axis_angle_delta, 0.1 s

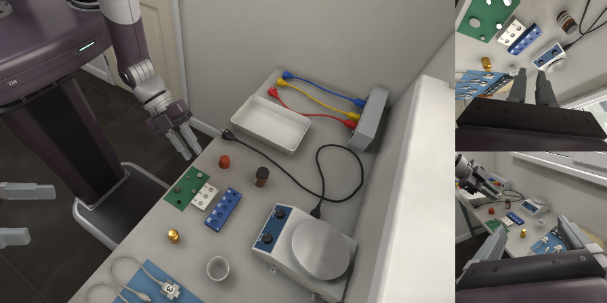R 337 -235 245, 75 63 -19, 65 -67 37, 94. L 442 62 172, 72 -11 -69, 59 62 52, 21. Camera 686 -209 652, -28 53 -80, 85 53 5

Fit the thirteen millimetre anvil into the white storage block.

right position: 0.0 0.0 0.0; rotation: -0.17 -0.84 0.51 0.1
left position: -0.3 -0.9 -3.5; rotation: -0.57 0.33 0.76 17.8
